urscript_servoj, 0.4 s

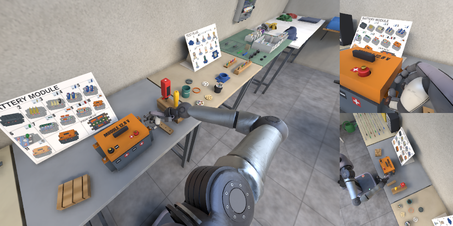R joints 119 106 44 115 -61 -25 1, 432 -271 122, 15 68 -72, 99 -9 12, 8, tips 15 25 91, 15 54 92, 6 37 62, -8 34 55. Torso joints 826. Base. Head -48 49. Camera 102 -61 646, 44 -49 -75, -75 -66 0
servoj([2.0746, 1.8480, 0.7598, 2.0154, -1.0655, -0.4352, 0.0123])
rq_move(230)
set_thumb([0.015, 0.025, 0.091])
set_index([0.015, 0.054, 0.092])
set_middle([0.006, 0.037, 0.062])
set_ring([-0.008, 0.034, 0.055])
set_torso([0.826])
set_base([0.000, 0.000, 0.0000])
set_head([-0.8444, 0.8466])

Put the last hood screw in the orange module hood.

servoj([1.9095, 1.7348, 0.9743, 2.1102, -1.6497, -0.5644, 0.4678])
rq_move(229)
set_thumb([0.014, 0.025, 0.091])
set_middle([0.006, 0.036, 0.062])
set_head([-0.8421, 0.8453])
